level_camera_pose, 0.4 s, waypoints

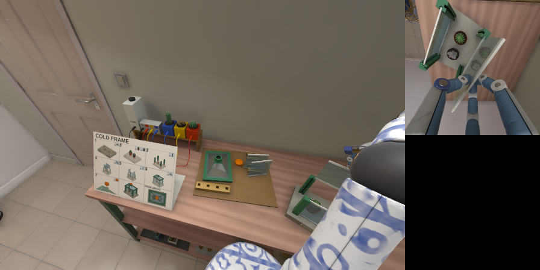R 567 462 333, 3 100 5, 62 -6 78, 0, tips 0 -10 146, 5 4 146, -5 4 146. Base. Camera 722, 0 64 77, 100 0 0
R642615333503600505562494578000t500500500i500500500m500500500 B500500500

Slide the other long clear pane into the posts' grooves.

R642618333504600505562494578036t500528481i469481469m531481469
